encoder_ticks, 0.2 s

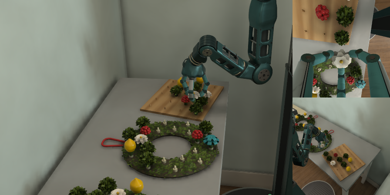R joints -21 -8 139 -37 -106 -136, 327 26 979, 0 -1 -100, -75 66 -1, 44, tips 0 -30 152, 27 15 152, -26 15 152. Torso joints 775. Base. Camera 331 1445 1695, 12 -88 -45, -99 -10 -7
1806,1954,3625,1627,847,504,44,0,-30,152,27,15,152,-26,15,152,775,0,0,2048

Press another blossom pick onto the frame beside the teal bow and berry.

1682,1994,3587,1624,838,518,30,0,-5,141,-4,-3,134,6,-3,134,775,0,0,2048
